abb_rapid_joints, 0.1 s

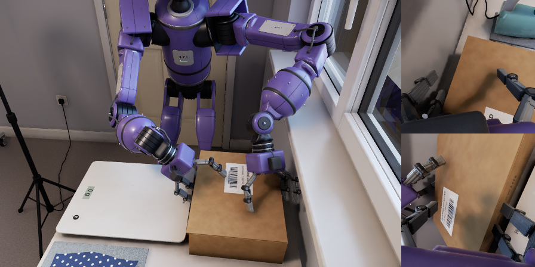R joints 69 15 -17 80 -117 82 41, 630 154 866, 1 74 -67, -2 -67 -74, 128. L joints 109 80 -105 103 -133 49 -80, 704 340 870, 58 19 -79, 43 -90 10, 128. Torso joints 410. Camera 1334 180 1585, -81 -7 -59, -9 100 1
T_ROB_R: MoveAbsJ [69.1,14.5,-16.8,79.9,-117.4,81.9,41.1], vmax, fine, tool0;
T_ROB_R: g_MoveTo 128.0;
T_ROB_L: MoveAbsJ [109.1,80.3,-104.5,102.5,-133.2,49.3,-79.8], vmax, fine, tool0;
T_ROB_L: g_MoveTo 128.0;
Set_torso [409.6];

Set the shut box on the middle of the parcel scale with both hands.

T_ROB_R: MoveAbsJ [69.3,14.0,-16.9,80.1,-117.1,81.3,41.4], vmax, fine, tool0;
T_ROB_R: g_MoveTo 127.9;
T_ROB_L: MoveAbsJ [109.7,79.9,-104.0,103.4,-132.5,50.5,-79.1], vmax, fine, tool0;
